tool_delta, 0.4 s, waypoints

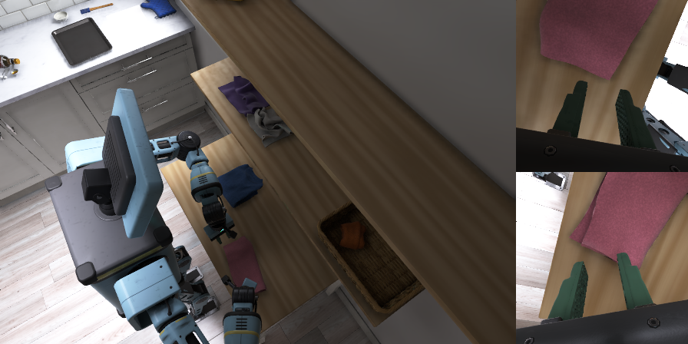R -63 1335 238, -1 97 25, 44 -22 87, 33. L -159 1340 458, 9 99 -13, -81 0 -59, 32. Base. Camera 2236, -1 87 50, 100 1 0

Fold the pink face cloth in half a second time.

R500485533488505450500 L500506539500503506500 B500500500
